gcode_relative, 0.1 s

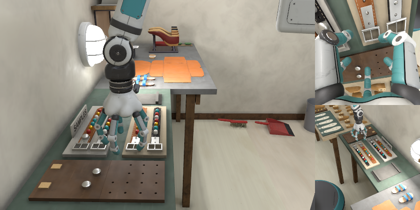R 504 266 54, 0 -1 -100, -71 71 0, 94, tips 0 -61 147, 49 -16 147, 30 42 147, -31 43 147, -50 -16 147. Base. Camera 134 798 437, 41 -82 -40, -90 -44 -1

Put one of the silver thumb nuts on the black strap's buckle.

G91 G1 X3.4 Y16.3 Z-0.2 A0.1 B0.2 C10.7 S74.8
M100 (thumb) 0.0 2.6 0.0
M100 (index) -3.6 0.9 0.0
M100 (middle) -1.9 -2.6 0.0
M100 (ring) 1.9 -2.6 0.0
M100 (little) 3.1 1.1 0.0
